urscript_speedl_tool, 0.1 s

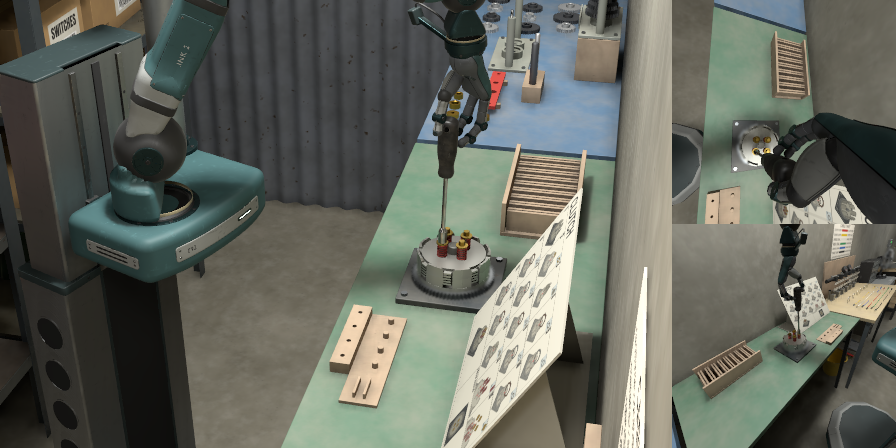R 164 745 1572, -44 84 -32, 72 54 43, 37, tips 9 22 123, 26 68 125, 8 80 125. Base. Camera 1041, -1 50 86, 100 2 0

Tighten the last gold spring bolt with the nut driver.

speedl(in_tool([0.010, 0.007, 0.021, -1.09, -1.12, -0.25]), a=5)
rq_move(111)
set_thumb([0.025, -0.013, 0.010])
set_index([-0.004, 0.026, 0.010])
set_middle([-0.003, -0.024, 0.000])
set_base([0.000, 0.000, 0.00])
